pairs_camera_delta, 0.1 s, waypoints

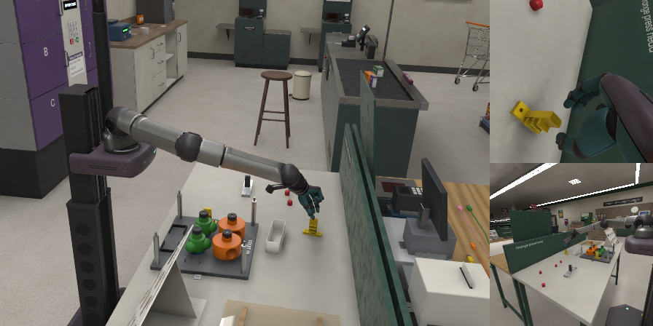R 259 188 1748, 41 89 22, 33 -37 87, 36, tips 15 21 124, 24 72 125, 7 72 125, -10 40 66, -22 39 60. Base. Camera 964, 4 -91 -40

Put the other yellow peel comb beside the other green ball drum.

position x=+1 y=+1 z=+2 rotation rx=+0.0 ry=+0.1 rz=-0.2 grip=+1 thumb thumb_x=+0 thumb_y=-1 thumb_z=+0 index index_x=+0 index_y=+0 index_z=+0 middle middle_x=+0 middle_y=+0 middle_z=+0 ring ring_x=+0 ring_y=+0 ring_z=-1 little little_x=+0 little_y=+0 little_z=+0 | base forward=+0 left=+0 turn_left=+0.0
